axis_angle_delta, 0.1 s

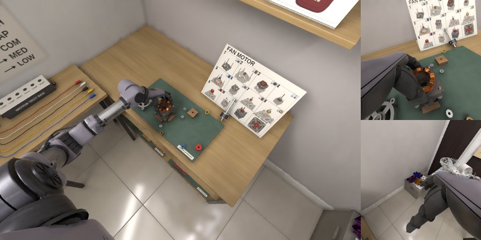R 402 -363 247, 31 13 -94, 38 -92 0, 96, tips 15 -12 123, 26 105 124, 5 106 125, -16 106 122, -40 102 103. L 481 416 87, 1 -39 -92, -100 -4 0, 78, tips 14 1 125, 25 -92 126, 5 -93 126, -15 -94 122, -37 -88 110. Base. Head 43 63. Camera 206 43 833, 33 31 -89, 68 -73 0

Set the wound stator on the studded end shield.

right position: 0.0 0.1 0.0; rotation: 0.93 -0.34 0.15 0.1
left position: 0.1 0.1 -1.2; rotation: 0.33 -0.43 0.84 0.3; gripper: 6.3; thumb: 0.3 -3.8 -0.2; index: -0.1 2.4 -0.1; middle: 0.0 1.2 -0.1; ring: -0.1 0.7 0.0; little: -0.1 -0.2 0.0
